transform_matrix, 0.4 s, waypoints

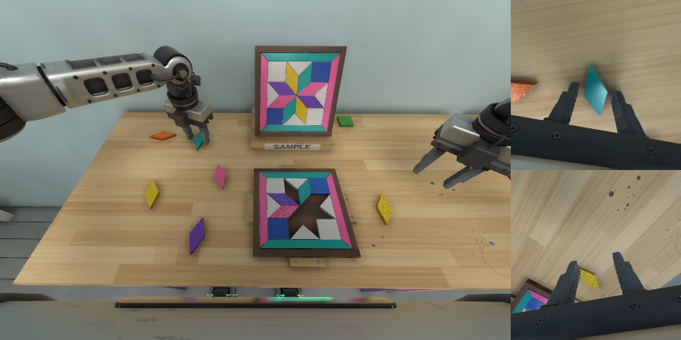R 330 -380 952, -1 0 -100, -63 -78 0, 47. L 513 173 878, 0 0 -100, -37 -93 0, 47. Base. Head 0 55. Camera 112 0 1279, 57 0 -82, 0 -100 0
right matrix: 0.780 -0.626 -0.005 0.330 -0.626 -0.780 0.002 -0.380 -0.005 0.001 -1.000 0.952; gripper: 0.047
left matrix: 0.929 -0.371 0.000 0.513 -0.371 -0.929 0.003 0.173 -0.001 -0.003 -1.000 0.878; gripper: 0.047
base: 0.000 0.000 0.000
head: 0.001 0.960

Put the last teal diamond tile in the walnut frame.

left matrix: 0.929 -0.370 0.000 0.512 -0.370 -0.929 0.003 0.174 -0.001 -0.003 -1.000 0.878; gripper: 0.018
